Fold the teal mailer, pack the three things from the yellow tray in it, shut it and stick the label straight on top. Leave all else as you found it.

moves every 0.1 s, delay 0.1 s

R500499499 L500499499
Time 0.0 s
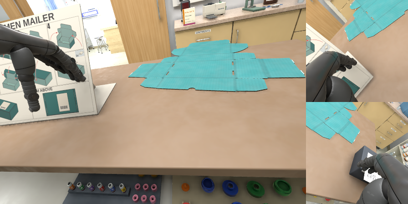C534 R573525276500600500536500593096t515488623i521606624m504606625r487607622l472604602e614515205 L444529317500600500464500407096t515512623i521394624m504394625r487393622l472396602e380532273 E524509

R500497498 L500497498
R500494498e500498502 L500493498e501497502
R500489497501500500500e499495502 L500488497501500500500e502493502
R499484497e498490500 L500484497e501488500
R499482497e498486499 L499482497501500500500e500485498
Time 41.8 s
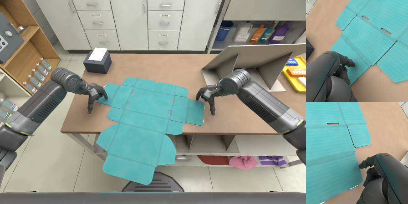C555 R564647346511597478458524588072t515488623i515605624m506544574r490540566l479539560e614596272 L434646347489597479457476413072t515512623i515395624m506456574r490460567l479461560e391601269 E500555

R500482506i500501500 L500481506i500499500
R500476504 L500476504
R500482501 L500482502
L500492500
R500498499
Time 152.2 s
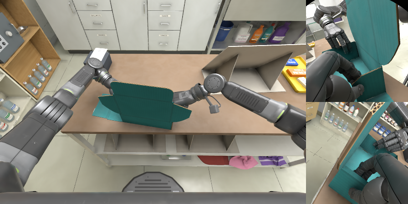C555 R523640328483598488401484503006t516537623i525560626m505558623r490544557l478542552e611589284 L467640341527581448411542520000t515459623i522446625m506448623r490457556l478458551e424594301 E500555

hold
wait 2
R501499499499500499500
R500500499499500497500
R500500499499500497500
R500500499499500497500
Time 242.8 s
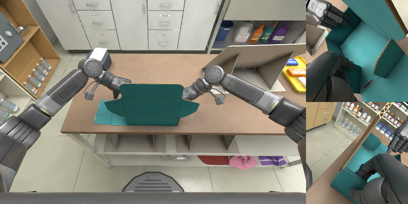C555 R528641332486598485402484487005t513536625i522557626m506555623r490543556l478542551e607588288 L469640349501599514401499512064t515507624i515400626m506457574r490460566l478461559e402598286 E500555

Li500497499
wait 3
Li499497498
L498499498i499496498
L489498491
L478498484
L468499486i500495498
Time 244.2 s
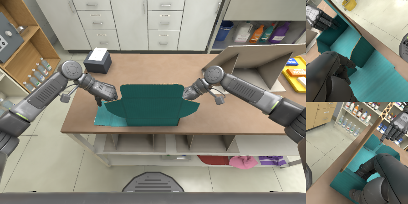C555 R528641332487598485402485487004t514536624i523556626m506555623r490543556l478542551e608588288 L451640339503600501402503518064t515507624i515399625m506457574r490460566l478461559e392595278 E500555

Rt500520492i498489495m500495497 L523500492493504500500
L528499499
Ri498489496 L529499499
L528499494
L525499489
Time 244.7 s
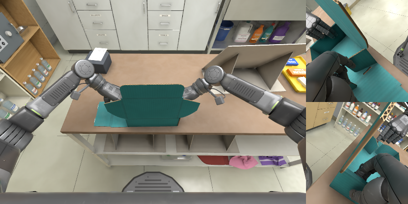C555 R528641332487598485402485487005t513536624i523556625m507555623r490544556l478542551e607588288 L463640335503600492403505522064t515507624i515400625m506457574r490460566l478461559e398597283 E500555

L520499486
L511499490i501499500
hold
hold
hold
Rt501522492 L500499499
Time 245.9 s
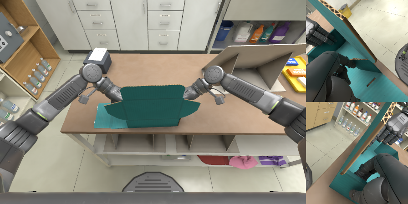C555 R528641332487598485402485487005t513535624i523556625m506555623r490544556l478542551e607588288 L470640332503600492403505522064t515507624i515399625m506457574r490460566l478461559e400599283 E500555

Rt502525490i499488495m499493496 L498499500
Rt503528488i498487494m499492495 L487499507
Rt503529487i498486494m500491495 L474499513
Rt501522492i498490496m500495498r500500499 L463499511500499500500i500499500
Rt501521492 L457498504500497500500i500500501e480489490
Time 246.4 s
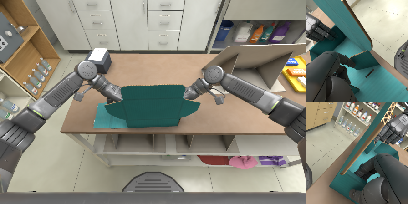C555 R528641332487598485402485487004t513536624i524555625m506554623r490544556l478542551e607588288 L463640335503600492403505522065t515507625i515398624m506457574r490460566l478461559e399598283 E500555

L457494498500488497500i500501501e471489478
L460491496500480495500
L476494496499485496500
L491497498
L501499500500499500500
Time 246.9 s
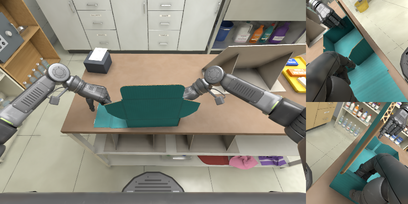C555 R528641332487598485402485487005t513536624i523556625m506555623r490544556l478542551e608588289 L446638335510599493401510501065t515507624i515399625m506457574r490460566l478461559e387594272 E500555

hold
hold
L495494500500495499500i500501500
L491490501500489497500t500492502i500508502m500500498r500500499l501500499
L489490501500487497500t500499500i500501500m501500500r500500501l501500500
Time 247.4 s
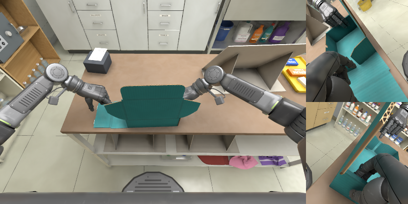C555 R528641332487598485402485487005t513536624i523556625m506555623r490544556l478542551e607588288 L444637335511599493401511496064t515507625i515400625m506457574r490460566l478461559e386593271 E500555

L490493500501489497500t500498500i500504500m500500501r500500501
L491496500501491497500t500500499m500500501
L492497500501493497500t500496499i500503499
L494500500500496498500t500497499i500503499
L495502499501498499500t500497500i500504500
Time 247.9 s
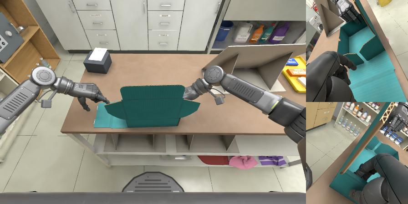C555 R528641332487598485402485487005t513536624i523556625m506555623r490544556l478542551e608588288 L440634336518598497404517479055t515501625i515406625m506457574r490460566l479461559e381592264 E500555

L497505499501499499500t500496500i500505497
L497507499502500499500t500494497i500506494
L497510499502500499500i500505493
L497511499502500500500t500495493i500504492
L497513499503499500500t500497494
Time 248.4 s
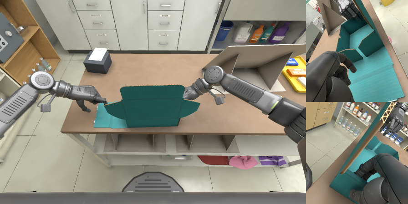C555 R528641332487598485402485487005t513536624i523556625m506555623r490544556l478542551e608588288 L437638336519598499404519479043t515494622i515415619m506457574r490460566l479461559e381593262 E500555

L497515500503499500500t500496493i500504493
L497519500503500499500t500494493i500503498
L498522500503500499500t500490498i501508499m500500498r500500498l500500499
L500522499t500499497i500500498m500500499r499500500l500501500
L503517499t500498500i500503499r500500499
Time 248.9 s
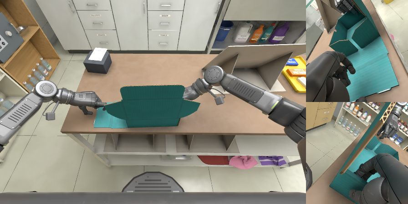C555 R528641332487598485402485487005t513536624i523556625m506555623r490544556l478542551e608588289 L436648337520598504405521479030t516484613i516423612m506457573r490460566l479461559e382596260 E500555

L504510499t500493499i500507498m500500498r500500498l500500498
Lt500501500i500500499m500500501r500500501l500499500
Lt500504497i500495499r500500501l500500501
Lt500508497i499493500
Lt500507497
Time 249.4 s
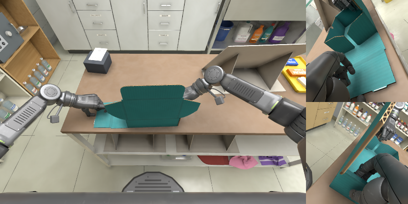C555 R528641332487598485402485487005t513536624i523556625m506555623r490544556l478542551e607588289 L437652337520598504404521479030t515484610i516422610m506457574r490460566l479461559e384598260 E500555

L504500500
L510499500
L513493499500501499500t501501500
L512483499501503496500t501500500
L509475499502504493500t500495499i500501500
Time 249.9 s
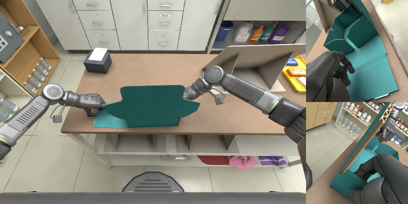C555 R528641332487598485402485487005t513535625i523556625m506555623r490544556l478542551e607588289 L440651337521598504404521480037t516490608i515420610m506457574r490460566l479461560e384599260 E500555

Rt502524491i498488495m500493496 L509474498502505491500t500490498i501505499m500500499r500500499l500500499
Rt503527489i497487495m500492496 L510478498501504491500t501485497i502511497m500500497r500500497l501500497
Rt503530487i497486494m500492495 L512483499501504492500t501490499i501506499
Rm499493496 L513488499500503494500t501496500i500499501m500500497r500500497
Ri498487494 L514492499500503496500m500500498r500499498l500499499e503501505
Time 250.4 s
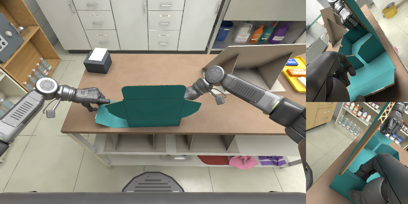C555 R529641332487598485402485487004t514535625i523555625m507554623r490544555l478542551e608588289 L444640337534594505407534487026t515483607i517428609m506457571r490460563l479461557e384598261 E500555

L518495499500504499500t501491498i500503497e504501508
L523498499500505502500t501491498i501506496m500500499e507502512
L526505499499505507500t501492499i501506497m500500499l500500499
L523513499498504512500t501495500r500500499
L516516499498503512500t501497501i501504499l500500499
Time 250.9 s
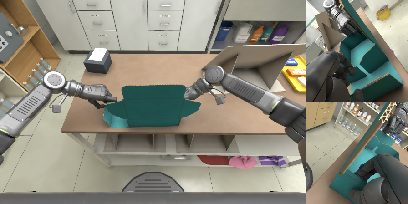C555 R529641333487598485402485487004t513535625i523555625m506554623r490544555l478542551e608588289 L452636337529596503404529493012t517471603i517431606m506456569r490459562l479460556e386598266 E500555

Lt501501503i501504499m500500499
Rt502526489i498488495 L502503500t501497500i501505499
Rt502528488i498487494 Lt500505502i499497502m500500506r500500502l500500502
Rt503529487i498486494m500492495 Lt500507502m500500503
Rt502526489i498488495m500493496 L500499499500500501500t499504502i499499502m500500503
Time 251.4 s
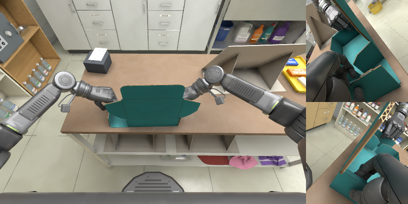C555 R528641332487598485402485487004t513535624i523555625m506554623r490544555l478542551e608588288 L455641337521598501402521495012t517473606i518434606m506457571r490459562l478460556e388598269 E500555

Rt501521492i498490496m500495498 L499500500500500503500t500500501m500500502r500500502l500500502
Rm500496498 L497500500500500504500t499501500r500501503l501501503
Ri499490496 L496500500500501505500t500498499
L496500500500501505500t501492497i501505497m500500498r500500499l500500499
L497500500500500505500t501486495i502511495m500500497r500500497l500500497
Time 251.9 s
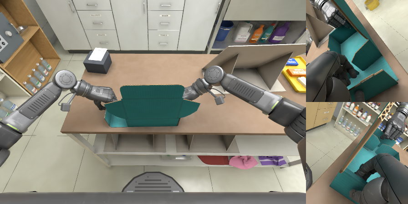C555 R528641332487598485402485487005t513536624i523556625m506555623r490544555l478542551e607588288 L453641337514599501401514496015t517475606i517434608m506457574r490460566l479461560e388597270 E500555

L497500500500500506500t501486495i502511495m500500497l501500497
L497500500500501506500t501487495i502510496m500500497r500500497l501499497
Rt501524491i498488495m499494497 L497500500500501505500i501504498m500500497r500500497
Rt502526489i498487494m499493496 L498500501500501505500i500502499m500500497l500500498
Rt503529488i498486494m499492496 L498500501500500505500t501490495i500501500m500500497r500500497l500500498
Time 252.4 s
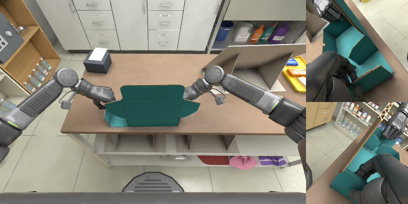C555 R528641332487598485402485487005t513535625i523556625m506555623r490544555l478542551e608588288 L450642337505600500400505496000t518465604i520448601m506455571r491460561l479460555e388596272 E500555

L500500500500500503500t502487494i501508498m500500497l500500498
Rt502529487 Lt502483493i501509498m500500497r499499497l500499498
Ri497485494m500492496 L501499499t502483492i501510497l500499498
L501497499t502482490i501511495m500500497
L505489499500500502500t502481489m500500497r500499499l500499499
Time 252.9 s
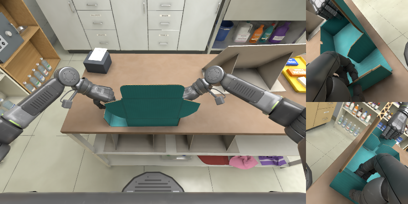C555 R528641332487598485402485487004t514536624i524556625m506554623r490544555l478542551e607588288 L450642338501600500400501497000t518463605i521449604m506453568r490459557l479459552e388595273 E500555

L510479499500500505500i502511493m500500497r500498499
L515474500500500506500
Ri495484492 L518476500500499506500
L522478499500499505500
Ri497485493m499493496 L524480499500500505500t503481487i503512490m500501499
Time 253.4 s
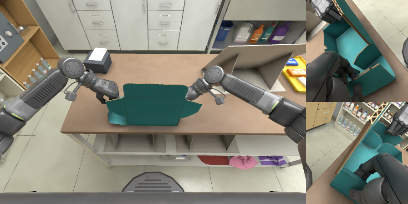C555 R528641332487598485402485488004t514536624i522556625m507554623r490544555l478542551e607588288 L456632338492600500400492496000t517463606i519449606m506453565r490458556l478458551e390592278 E500555

R499499499i499487495 L526483499499500505500
L528485499499500505500
Ri497485494 L529489499500500504500m500501499
L530492500500501504500
Rt501521492i499489496m499496498 L530496500500501505500
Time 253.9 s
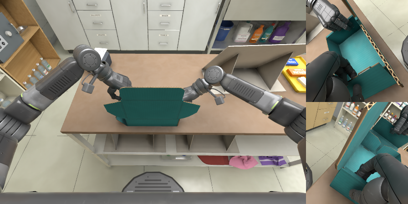C555 R528641332487598485402485487004t514536624i522556625m507555623r490544556l478542551e607588288 L469625338483599500402483496000t517463606i519448606m506454564r490458556l478458551e398591288 E500555

Rt501522491 L529498500500500505500
Rt501525490i499487495m499494497 L518500499
Rt502527488i498485493m499492496
Rt502528488i497484493
L499501499t503482489i503513489
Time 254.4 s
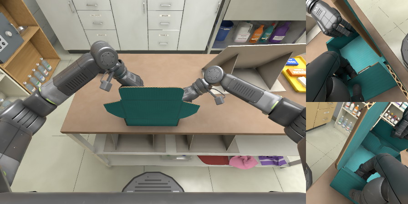C555 R528641332486598485402485487004t514536624i524556625m506555623r490544555l478542551e607588288 L478624339477597500403477496000t517463606i519448606m506454563r490458556l478458551e406591295 E500555

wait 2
Rt501525490i498487495m500493497
Rt500520492i499489495m500495498 L497501499
L486501498499501496500
L473501498499501493500
Rm500495498 L465502498500500491500
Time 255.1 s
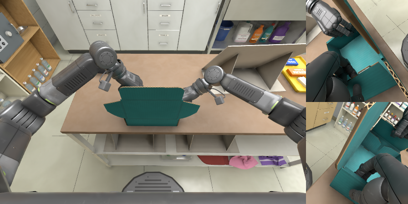C555 R528641332486598485402484487005t514536624i523557625m506555623r490544555l478542551e607588288 L476624339479598500402479497000t517463606i520448606m506454563r490458556l478458551e405591294 E500555

Rt500523491i497487495m499494497 L464504497500500490500
Rt501526489i497486494m499493496 L465506497500500489500
Rt501529488i497485494m499492496 L468508498500500489500t502487493i502511492
Rt500521492i498489496m500495498 L478506499500500493500t501495498i501504498
L489503499500500496500t500501500i500499501
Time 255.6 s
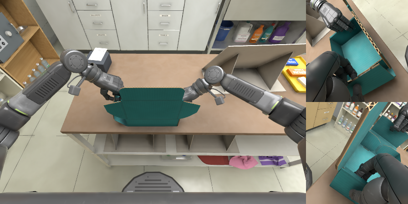C555 R528641332487598485402485487004t514536624i523556625m506555623r490544555l478542551e607588288 L460626338496600500400496496000t517463606i520448606m506454563r490458556l478458551e392592281 E500555

L496501499t500502500
L498500499500500499500t500500499
L498498499t500501500i500499500
L497493499500500499500t500502500i500497500
L496476499t500508500i499490500m500501503r500501502l500501501
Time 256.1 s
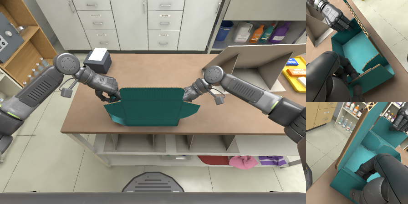C555 R528641332487598485402485487005t514536624i523557625m506555623r490544556l478542551e607588288 L457627338501600500400501496000t517464606i520447607m506454563r490458556l478458551e389592278 E500555

L496461499500500499500t500507501i498489501m500502506r500501504l501503503e494484506
L498469499t500504500m500502507r500503505l501502505e495486506
Lm500501507r500501506l500501503
Lm500500505l500500502
Lr500499503l500500502
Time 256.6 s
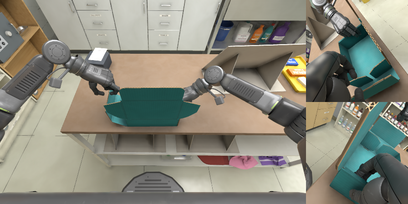C555 R528641332487598485402485487005t513536624i523556625m506555623r490544556l478542551e607588288 L455616338502600500400502496010t517471607i518436607m506457571r490460562l479461556e387587280 E500555

Lr500500502
Lt500501501i499498502m500500501
Lt501507509i499490511m499500509
Lt501520517i499477517m498486535
Lt501532515i505466513m499463547r500500501l501500501
Lt500531507i504471504m501442538l501500502
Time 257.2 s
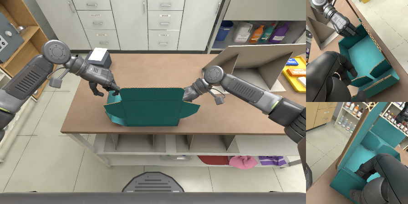C555 R528641332487598485402485487005t513536624i523556625m506555623r490544556l478542551e607588288 L455616338502600500400502496025t518479616i516423620m505456588r490460565l478461557e387587280 E500555

Lt498521500i506487500m501457516
Lt497510499i504496500m501475502l500500501
Li503498500m501489499
hold
Li500499500
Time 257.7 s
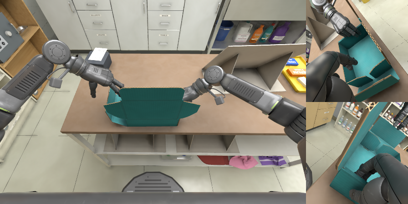C555 R528641332487598485402485487005t513536624i523556625m506555623r490544556l478542551e607588288 L455616338502600500400502496096t516512623i524395625m506397625r490460566l479461559e387587280 E500555

hold
L496498497500501495500t500498501i500501501m500502501
L490497494498503487500t500490503i500505502m500507501r500500499l500500499
L484497492497504480500t500496501i500505501m500505500r499500500l500500501
L481498492496504478500t500494501i500503501m500503500r499500500l501500500
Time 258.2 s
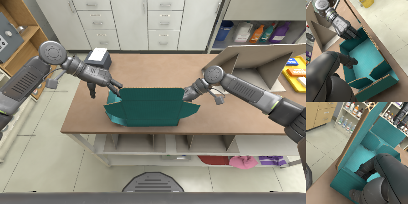C555 R528641332487598485402485487005t513536624i523557625m506555623r490544556l478542551e607588288 L454615337510599499401510498096t515509624i524396625m507397626r490460566l479461559e386588277 E500555

L480499492496505478500t500487502i499506501m500506500r500500498l501499498
L481501493495506478500t500498500i500503500m500502500r501500500l501500500
L482504493495506478500t500497501i500503501m500504500r501500500l500500499
L482507493495506478500t499509498i500497499r500500501l500500502
L482512493495506479500t500502499i500501499m500504500l500500501
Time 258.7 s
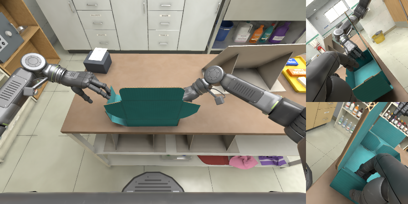C555 R528641332487598485402485487005t514536624i523557625m506555623r490544555l478542551e608588289 L445615333548587489413549505082t515500626i524403626m507403625r490460565l479461559e385593269 E500555

Rt499520493 L483520494495506479500t500502499i500504499
L488530496496505484500t500499499i500505499
L496539498498502491500t500498499i500501499
L507534499499501496500t500497500i500499500
L517517499499500496500t499500500m500497500
